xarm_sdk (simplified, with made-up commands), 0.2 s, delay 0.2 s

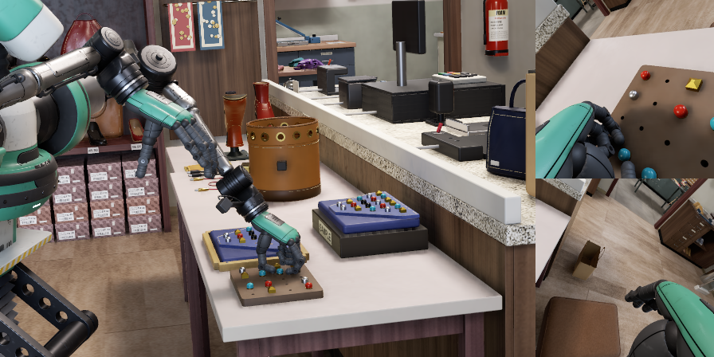R 409 -126 330, 0 0 -100, 100 0 0, 96, tips 15 -12 123, 21 106 124, 4 106 125, -13 107 122, -28 104 102. L 500 308 12, -1 -1 -100, -98 21 1, 12, tips 18 -28 106, 18 -66 108, 6 -44 74, -10 -41 66, -22 -39 60. Camera 790 -1491 590, -16 97 -20, 99 16 -6
right.set_servo_cartesian([408.6, -125.9, 329.7, -180.0, 0.0, 90.0])
right.set_gripper_position(850)
right.move_thumb(14.9, -12.0, 123.1)
right.move_index(21.1, 105.6, 124.2)
right.move_middle(3.9, 106.3, 125.3)
right.move_ring(-12.5, 106.7, 121.6)
right.move_little(-28.2, 104.3, 102.2)
left.set_servo_cartesian([500.4, 307.6, 12.1, 179.4, -0.7, -102.3])
left.set_gripper_position(104)
left.move_thumb(17.5, -28.1, 106.3)
left.move_index(17.5, -66.0, 107.7)
left.move_middle(6.5, -43.7, 74.5)
left.move_ring(-9.6, -40.6, 65.5)
left.move_little(-21.6, -39.3, 59.8)

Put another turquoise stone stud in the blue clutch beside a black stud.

right.set_servo_cartesian([408.7, -125.8, 329.5, -180.0, 0.0, 90.1])
left.set_servo_cartesian([500.4, 307.6, 11.6, 179.3, -0.7, -102.3])
left.set_gripper_position(30)
left.move_thumb(17.6, -32.1, 106.3)
left.move_index(18.8, -57.5, 107.6)
left.move_middle(6.5, -43.7, 74.6)
left.move_little(-21.5, -39.3, 59.9)
